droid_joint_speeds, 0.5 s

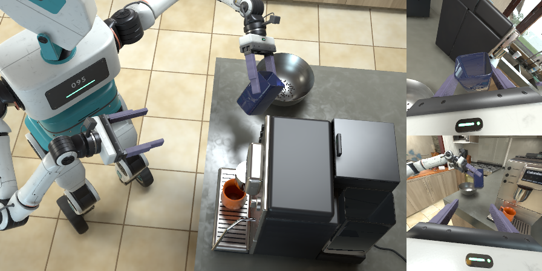R joints 58 25 -36 124 -98 66 7, 395 79 1200, 16 93 -33, 97 -20 -10, 96. L joints 107 104 -91 106 -57 49 8, 490 440 1163, 79 -44 -43, -10 -78 62, 85. Torso joints 382. Camera 1037 -273 2421, -38 32 -87, 64 77 1

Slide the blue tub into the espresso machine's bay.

[0.16, -0.52, -0.61, -0.31, -0.97, 0.10, 0.51, 0.25, -0.14, -0.22, 0.06, 0.39, -0.57, -0.11, -0.33, 0.37, 0.000]
